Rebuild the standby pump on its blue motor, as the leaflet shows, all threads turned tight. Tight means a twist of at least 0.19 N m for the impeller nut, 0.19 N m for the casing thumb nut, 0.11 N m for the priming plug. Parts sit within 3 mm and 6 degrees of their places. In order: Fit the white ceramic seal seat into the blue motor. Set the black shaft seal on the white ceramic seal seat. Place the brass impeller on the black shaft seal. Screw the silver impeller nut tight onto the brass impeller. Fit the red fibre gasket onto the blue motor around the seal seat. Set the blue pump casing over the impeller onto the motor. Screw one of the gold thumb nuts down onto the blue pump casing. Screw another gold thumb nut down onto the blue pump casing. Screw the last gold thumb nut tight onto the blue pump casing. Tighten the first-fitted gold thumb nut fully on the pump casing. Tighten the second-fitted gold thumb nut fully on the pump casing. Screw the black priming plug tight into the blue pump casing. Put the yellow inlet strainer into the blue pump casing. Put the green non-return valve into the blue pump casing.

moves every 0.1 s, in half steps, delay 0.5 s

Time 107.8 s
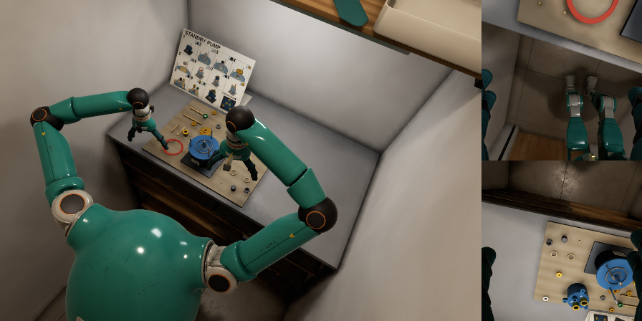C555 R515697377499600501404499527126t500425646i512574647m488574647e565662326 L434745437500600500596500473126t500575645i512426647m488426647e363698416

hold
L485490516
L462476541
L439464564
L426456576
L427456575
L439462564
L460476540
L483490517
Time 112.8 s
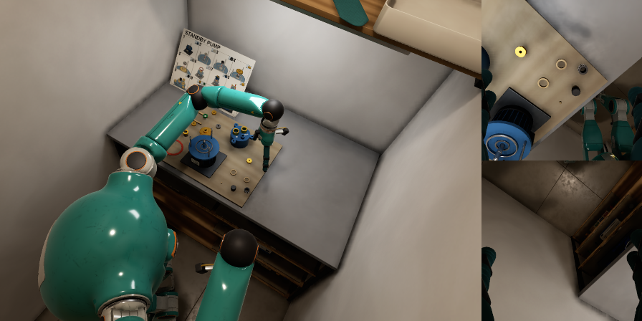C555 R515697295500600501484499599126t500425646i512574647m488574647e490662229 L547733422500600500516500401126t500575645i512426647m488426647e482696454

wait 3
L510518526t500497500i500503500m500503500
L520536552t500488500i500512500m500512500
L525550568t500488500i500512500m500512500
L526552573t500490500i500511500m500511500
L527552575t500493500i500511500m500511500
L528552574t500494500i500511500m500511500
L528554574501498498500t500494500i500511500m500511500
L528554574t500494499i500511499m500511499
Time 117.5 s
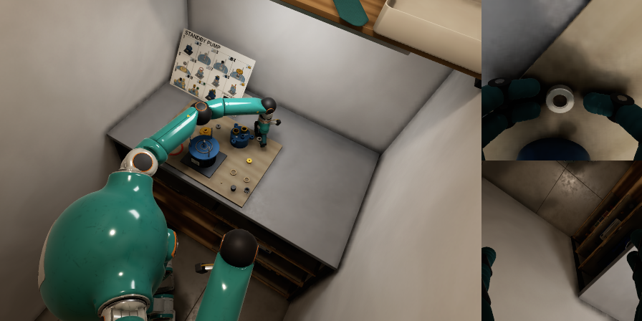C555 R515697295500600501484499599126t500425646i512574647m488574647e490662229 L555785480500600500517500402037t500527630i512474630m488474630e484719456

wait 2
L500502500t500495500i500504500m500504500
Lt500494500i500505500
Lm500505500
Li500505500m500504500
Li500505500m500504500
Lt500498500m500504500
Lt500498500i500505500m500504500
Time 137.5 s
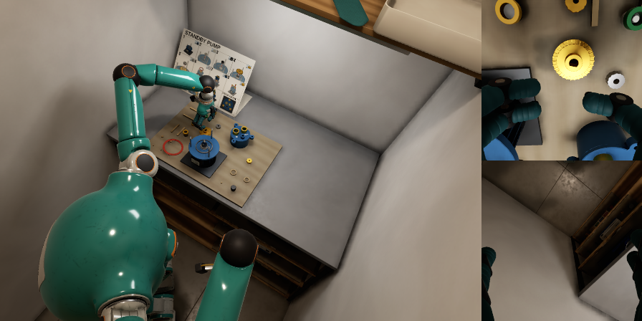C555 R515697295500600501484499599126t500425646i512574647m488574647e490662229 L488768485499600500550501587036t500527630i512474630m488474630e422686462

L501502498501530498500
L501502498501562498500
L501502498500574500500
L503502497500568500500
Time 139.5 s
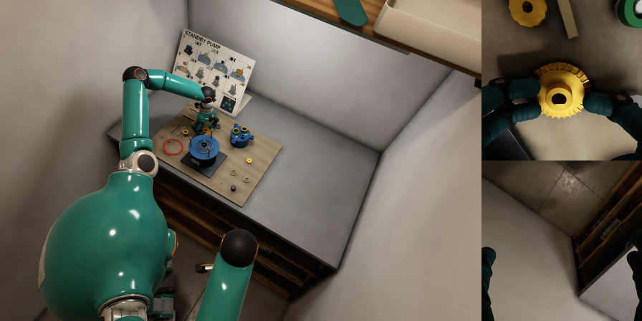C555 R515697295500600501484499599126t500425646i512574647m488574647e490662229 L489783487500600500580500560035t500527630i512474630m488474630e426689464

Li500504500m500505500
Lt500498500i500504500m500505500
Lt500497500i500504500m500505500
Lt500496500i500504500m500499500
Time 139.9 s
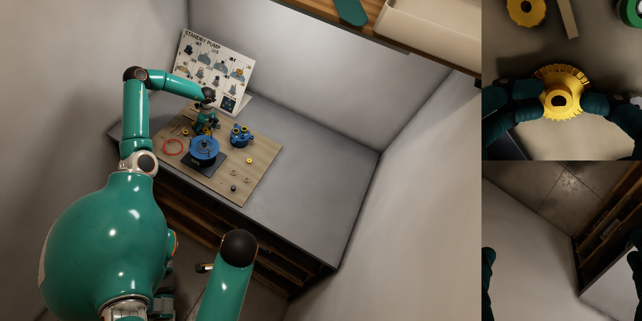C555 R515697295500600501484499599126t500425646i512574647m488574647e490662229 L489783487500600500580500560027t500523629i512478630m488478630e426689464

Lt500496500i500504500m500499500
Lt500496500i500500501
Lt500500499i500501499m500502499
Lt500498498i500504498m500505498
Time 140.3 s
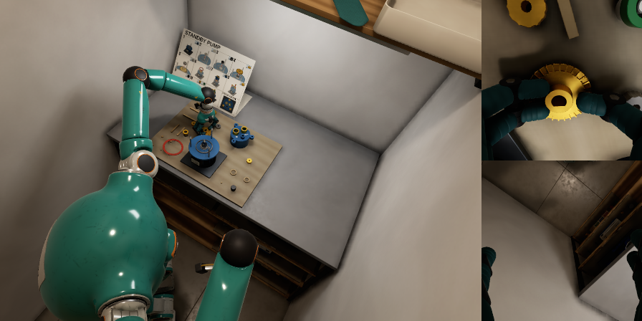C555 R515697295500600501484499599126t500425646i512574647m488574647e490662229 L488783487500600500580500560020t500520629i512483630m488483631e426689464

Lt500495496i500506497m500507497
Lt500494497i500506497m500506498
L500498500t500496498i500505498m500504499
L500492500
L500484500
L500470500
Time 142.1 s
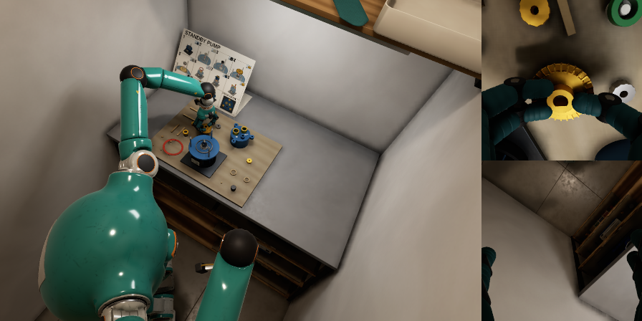C555 R515697295500600501484499599126t500425646i512574647m488574647e490662229 L488776487500600500581500558015t500517629i512485630m488485631e423687462

L500400439499554502500e488504498
L502412430497560503500
L502452414499574504500
L502498402499586504500
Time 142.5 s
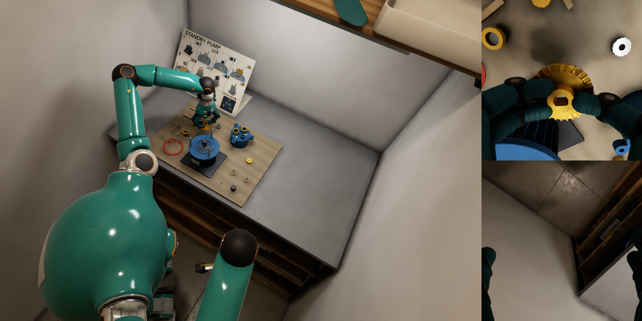C555 R515697295500600501484499599126t500425646i512574647m488574647e490662229 L489757477500600501595500532015t500517629i512485631m488485631e416684459

L502532414499574504500
L502546440499552502500
L501534470497528500500
L500512490
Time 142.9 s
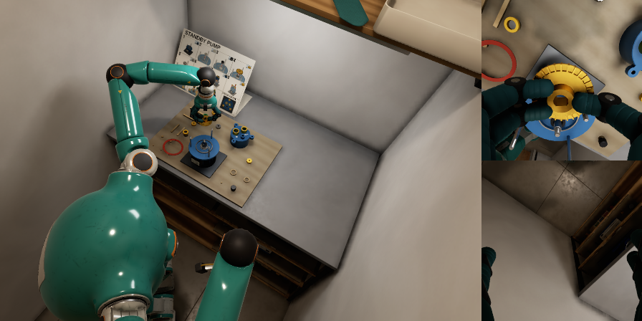C555 R515697295500600501484499599126t500425646i512574647m488574647e490662229 L489737463499600502600501491015t500517629i512485631m488485631e415684459

hold
hold
L500504500502500501500
L498510499506502502500
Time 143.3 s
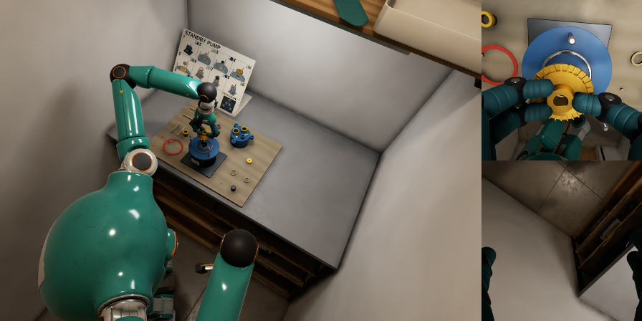C555 R515697295500600501484499599126t500425646i512574647m488574647e490662229 L490744447497600503584504445015t500517629i512485631m488485631e417685460

L498514499
L500516500
L500524500
L500530500
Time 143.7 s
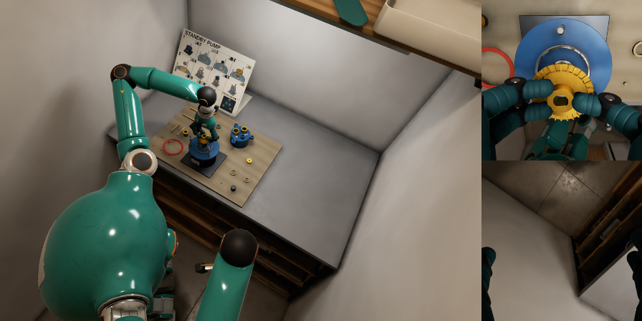C555 R515697295500600501484499599126t500425646i512574647m488574647e490662229 L490745446497600502583504444015t500517629i512485631m488485631e418685460

L500528500
L500522500
hold
L500502500
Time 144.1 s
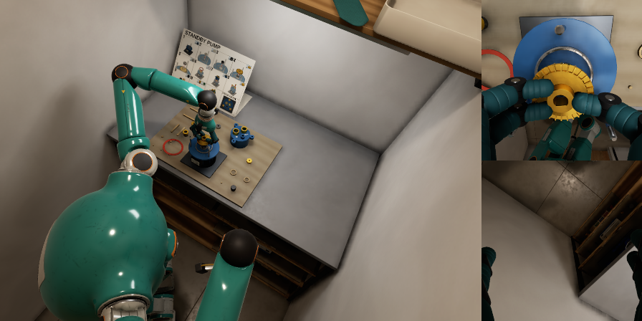C555 R515697295500600501484499599126t500425646i512574647m488574647e490662229 L489749446496600504582506443015t500517629i512485631m488485631e418685461

hold
hold
L500502500t500497499i500504498m500504498
Lt500501500i500501500m500501500
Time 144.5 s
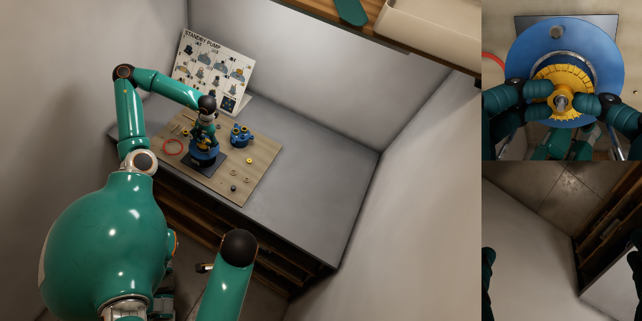C555 R515697295500600501484499599126t500425646i512574647m488574647e490662229 L489754446496600504582506443015t500517629i512485631m488485631e419685461

Lt500502500i500498500m500498500
Lt500503500i500497500m500497500
Lt500504500i500495500m500495500
Lt500508502i500492500m500491500
Lt500509503i500493500m500491500
Lt500509503m500492500
Lt500507502m500494500
hold
L500496500t500504501m500498500
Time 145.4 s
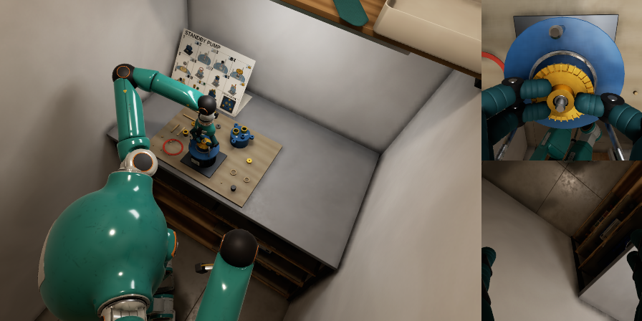C555 R515697295500600501484499599126t500425646i512574647m488574647e490662229 L489754446496600504582505443022t500520628i512482631m488482631e419685461

L500482500e499506502
L500462500t500501500m500502500e496506502
L500444500t500496499m500503500e497504500
L500438500m500503500
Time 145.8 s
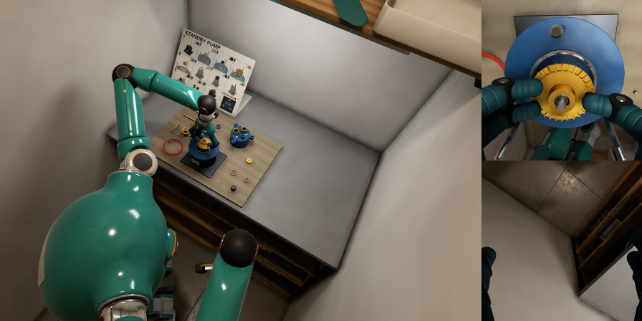C555 R515697295500600501484499599126t500425646i512574647m488574647e490662229 L489754446497600504582505443036t500528629i512476631m488473630e419685461

L500442500t500496500
L500458500
L500480500m500501500
L500496500
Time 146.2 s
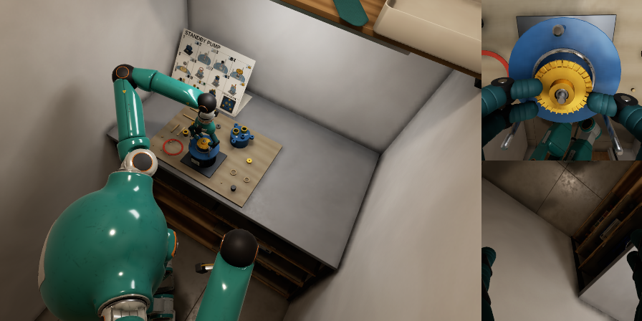C555 R515697295500600501484499599126t500425646i512574647m488574647e490662229 L489748446497600504582505443039t500530630i512476631m488472630e418686461

hold
hold
hold
Lm500500501
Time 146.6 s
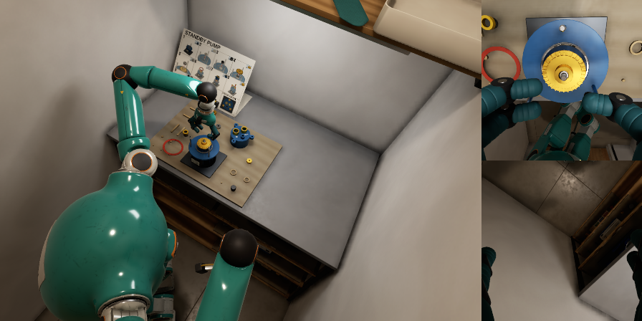C555 R515697295500600501484499599126t500425646i512574647m488574647e490662229 L489737446497600504582505443034t500526630i512476631m488475630e418686461

Lt500505506i500494506m500494506
Lt500518514i500479515m500479515
Lt500537516i500462516m500462516
Lt500538510i500458509m500459509
Lt500531502m500472502
Lt500517499m500486499
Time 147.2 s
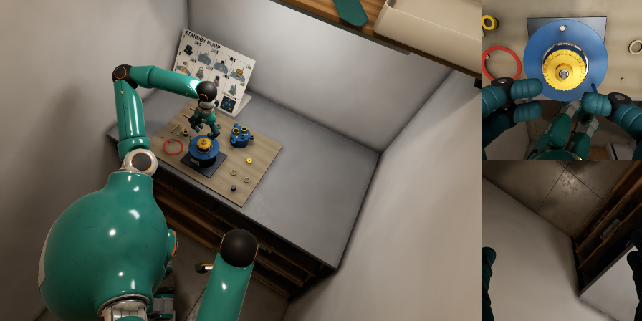C555 R515697295500600501484499599126t500425646i512574647m488574647e490662229 L489737446496600504582505443035t500527631i512475632m488474632e419686461

hold
Lt500502499i500499500
L501498506500498500500t500496500i500504500m500504500
L509492533500486497500t500488500i500512500m500512500
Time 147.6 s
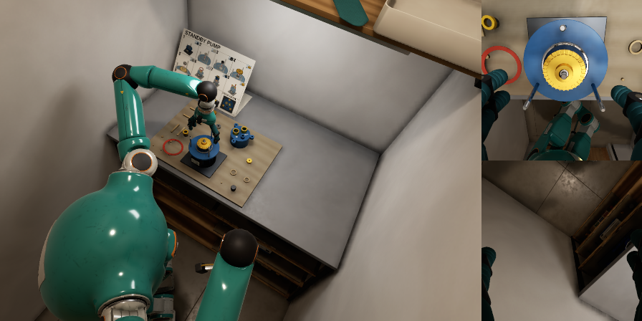C555 R515697295500600501484499599126t500425646i512574647m488574647e490662229 L489737446496600504582505443120t500567647i512430647m488431647e419686461

L518486563500470497500t500488500i500512500
L523490580500460497500t500490499i500511499m500510499
L524504581500460497500t500493499i500511499m500511499
L522530574500462497500t500495500i500511500m500511500
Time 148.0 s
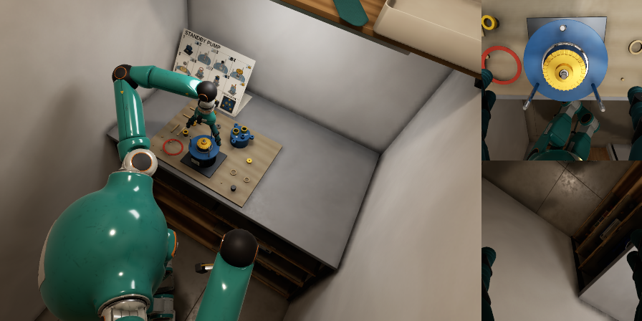C555 R515697295500600501484499599126t500425646i512574647m488574647e490662229 L490737447496600504583505444126t500574646i512427647m488427647e419686461

L520554568500466497500t500495500i500513500m500512500
L520566565500468497500t500494500i500513500m500513500
L520568565500470497500t500492500i500512500m500512500
L518568563500470497500t500492500i500512500m500512500
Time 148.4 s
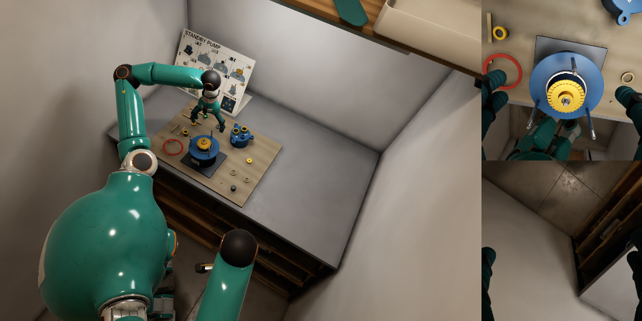C555 R515697295500600501484499599126t500425646i512574647m488574647e490662229 L494736462497600503594503467101t500560646i512443646m488442647e421686461

L518566563500468497500t500491500i500512500m500512500
L518566563501468498500t500491500i500512500m500512500
L518566563501470498500t500491500i500506500m500511500
L518560558500472497500t500491500i500505500m500505500
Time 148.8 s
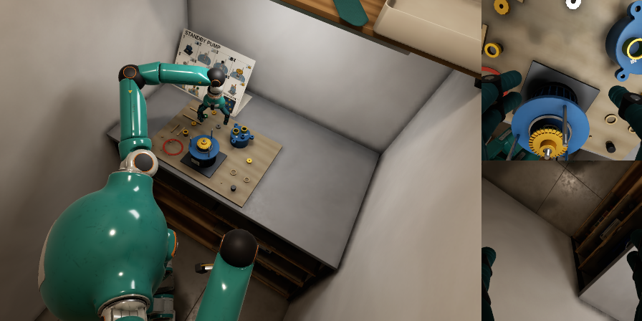C555 R515697295500600501484499599126t500425646i512574647m488574647e490662229 L498747475498600501599502488082t500554646i512456646m488454646e423687462

L514550550500476497500t500489500i500504500m500504500
L507530529501486498500t500488500
Lt500499500i500502500m500502500
L500500500t500495499i500505499m500506499
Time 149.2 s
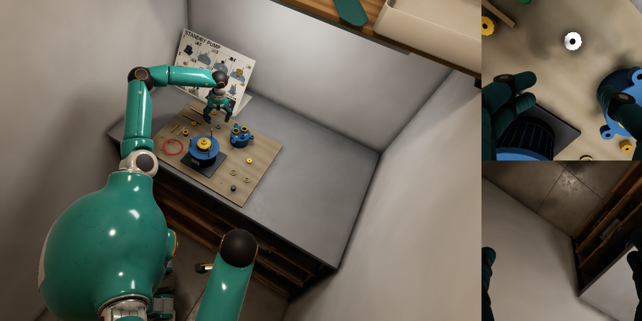C555 R515697295500600501484499599126t500425646i512574647m488574647e490662229 L501762488499600500599501511058t500544646i512469647m488468647e430691465

L500500500500500500500t500498499i500501500m500501500
L500500500t500492498i500503499m500503499
L500504500t500497500i500498500m500498500
L500524497t500497500i500501500m500501500
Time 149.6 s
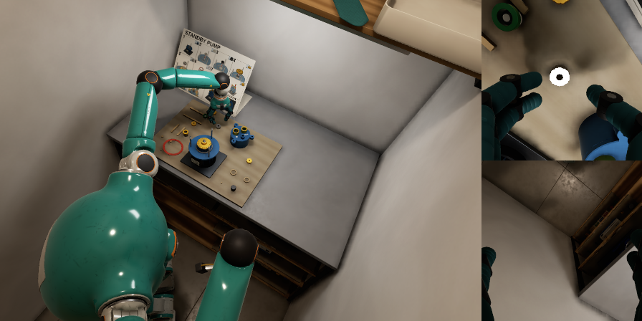C555 R515697295500600501484499599126t500425646i512574647m488574647e490662229 L504771497500600500597500525041t500531646i512474646m488473647e437695467

L500546497t500500501i500498501m500498501
L500548500
L500536500
L500520500m500499500
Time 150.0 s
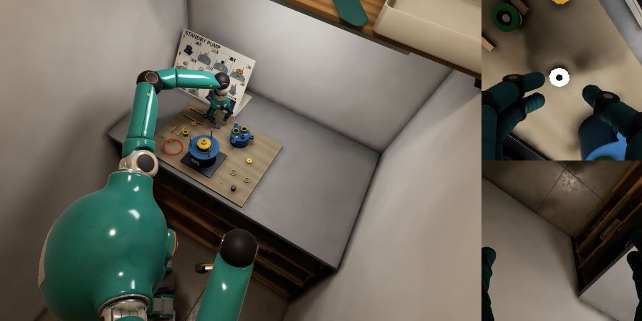C555 R515697295500600501484499599126t500425646i512574647m488574647e490662229 L504771497500600500597500525034t500528644i512476646m488476646e437695467

hold
hold
Lt500496500i500504500m500505500
Lt500495500i500505500
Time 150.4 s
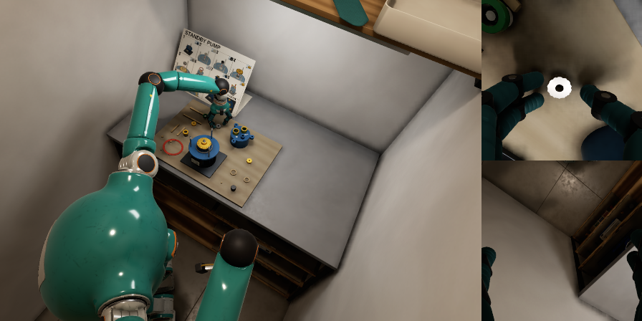C555 R515697295500600501484499599126t500425646i512574647m488574647e490662229 L504780497500600500597500525035t500527645i512475647m488475647e438697467

Lt500495500i500505500m500505500
Lt500495500i500505500m500505500
Lt500495500i500505500m500505500
Lt500495500i500505500m500505500
Lt500495500i500505500m500505500
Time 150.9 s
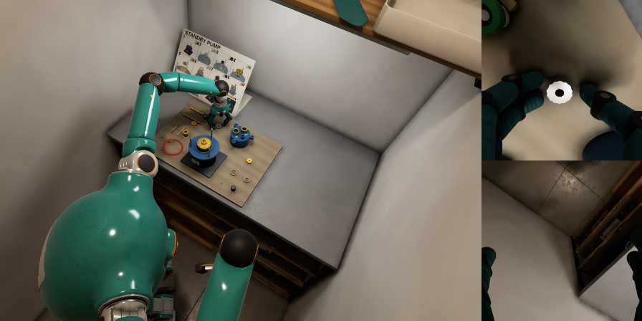C555 R515697295500600501484499599126t500425646i512574647m488574647e490662229 L503781497500600500597500525030t500524645i512476647m488477647e438698467

Lt500501500i500505500m500501500
Lt500498499i500501499m500502499
Lt500493497i500504498m500506498
Lt500487496i500506498m500509497
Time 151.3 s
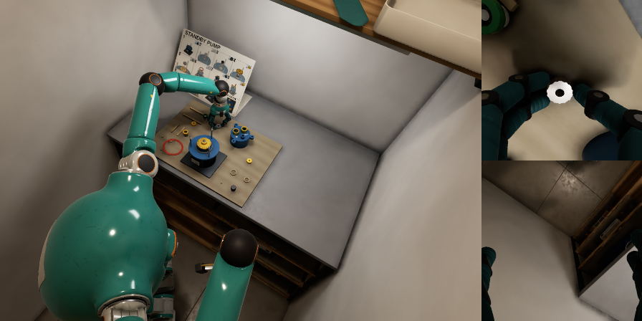C555 R515697295500600501484499599126t500425646i512574647m488574647e490662229 L504781496500600500597500525020t500519646i512482647m488482647e438698467

Lt500486495i500509497m500511496
L500500500
L500492500i500509497m500512496
L500482500
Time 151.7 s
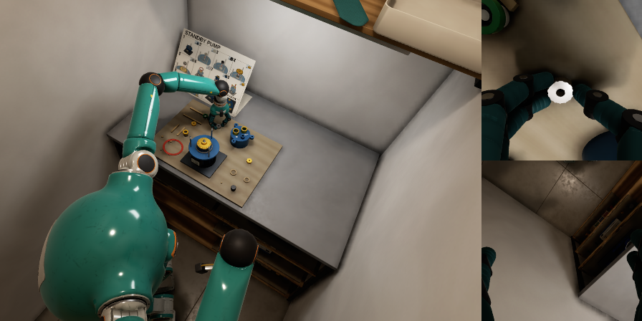C555 R515697295500600501484499599126t500425646i512574647m488574647e490662229 L504781497500600500597500525018t500519645i512484646m488482647e438698467

L500470500
L500466500
L500476500
hold
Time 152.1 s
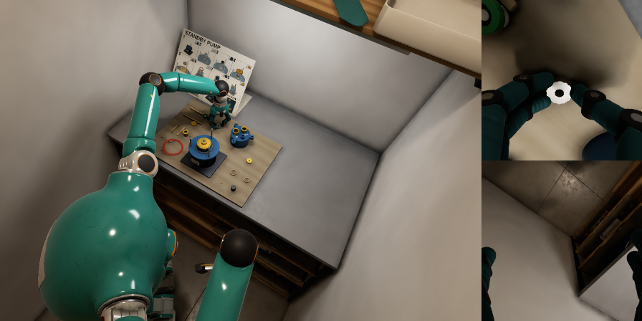C555 R515697295500600501484499599126t500425646i512574647m488574647e490662229 L504780496500600500597500525016t500517645i512484646m488482647e438698467

hold
L500500500
L500496497500494500500
L495476481500472500500
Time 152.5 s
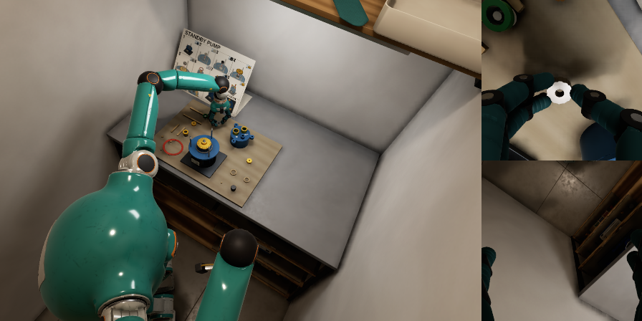C555 R515697295500600501484499599126t500425646i512574647m488574647e490662229 L504774496500600500597500525016t500517645i512485646m488483647e437696467

L487452462500448500500
L481428444499424502500
L480416432499408502500e454474486
L478412428499402502500
L478412428499400502500
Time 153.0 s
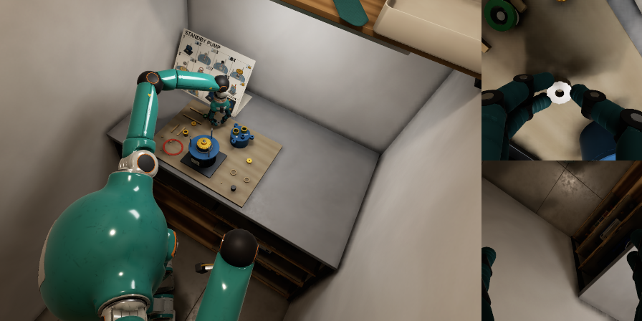C555 R515697295500600501484499599126t500425646i512574647m488574647e490662229 L503773496500600500596500529016t500517645i512485646m488483647e436695466

L477412430499400502500
L478414428499400502500
L478426428497402500500e478488490
L478446428497400500500e479492491
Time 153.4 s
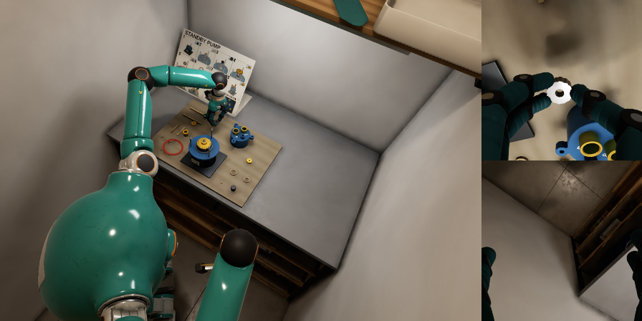C555 R515697295500600501484499599126t500425646i512574647m488574647e490663229 L500758483500600501564499577016t500517645i512485646m488483647e426689463

L479484427497398500500e480488489
L479518427499398502500e480484487
L481538434499406502500e483484486
L484542446497422500500e489486488
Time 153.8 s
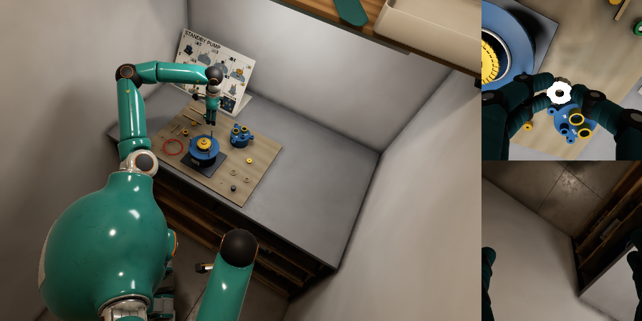C555 R515697295500600501484499599126t500425646i512574647m488574647e490662229 L495739468500600501496499600016t500517645i512485646m488483647e419684460

L491528470497454500500
L496510489
hold
L500500500500500500500
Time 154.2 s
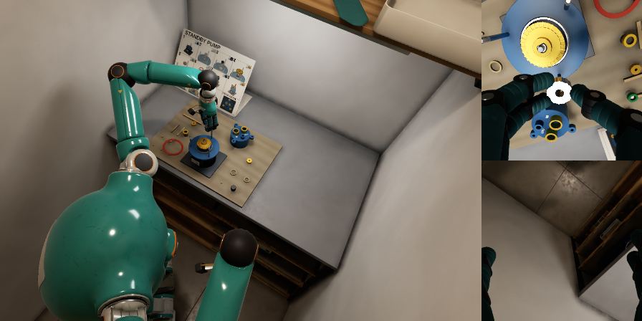C555 R515697295500600501484499599126t500425646i512574647m488574647e490662229 L491737452500600501429499571016t500517645i512485646m488483647e415681457

hold
hold
L500504500
L500508500
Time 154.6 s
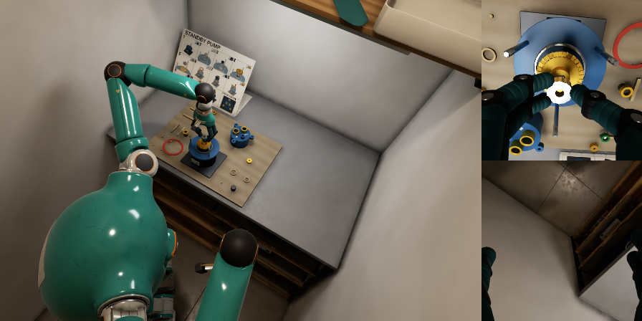C555 R515697295500600501484499599126t500425646i512574647m488574647e490662229 L489742447500600500413500548016t500517645i512485646m488483647e414680457

L500512500
L500512500
L501512498
L500512500
L500510500
